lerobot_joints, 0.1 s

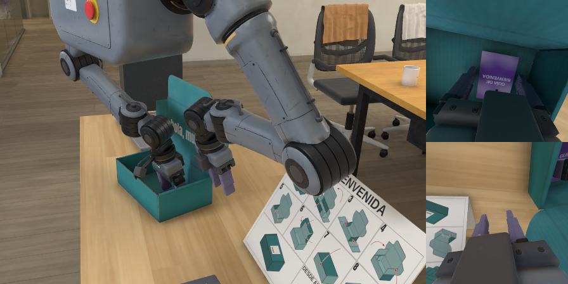R joints 10 42 -79 129 -18 -89 -73, 198 -105 124, 29 -4 -95, 14 99 0, 40. L joints 9 37 -89 111 15 -73 70, 180 82 23, 24 -2 -97, -8 -100 0, 85. Torso joints 570. Base. Camera -477 -855 706, 59 69 -42, 77 -64 2
{"right_j1.pos": 10.4, "right_j2.pos": 42.1, "right_j3.pos": -79.0, "right_j4.pos": 129.0, "right_j5.pos": -18.0, "right_j6.pos": -88.7, "right_j7.pos": -72.7, "right_grip.pos": 42, "left_j1.pos": 8.8, "left_j2.pos": 36.6, "left_j3.pos": -89.1, "left_j4.pos": 111.0, "left_j5.pos": 14.9, "left_j6.pos": -72.7, "left_j7.pos": 70.4, "left_grip.pos": 91, "t1.pos": 570.5, "forward.pos": 0.0, "left.pos": 0.0, "turn_left.pos": 0.0}

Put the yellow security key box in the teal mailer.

{"right_j1.pos": 10.5, "right_j2.pos": 42.1, "right_j3.pos": -79.0, "right_j4.pos": 128.9, "right_j5.pos": -18.0, "right_j6.pos": -88.7, "right_j7.pos": -72.7, "right_grip.pos": 42, "left_j1.pos": 9.6, "left_j2.pos": 37.6, "left_j3.pos": -89.5, "left_j4.pos": 114.3, "left_j5.pos": 15.6, "left_j6.pos": -75.0, "left_j7.pos": 69.9, "left_grip.pos": 91, "t1.pos": 570.6, "forward.pos": -0.1, "left.pos": 0.0, "turn_left.pos": 0.0}
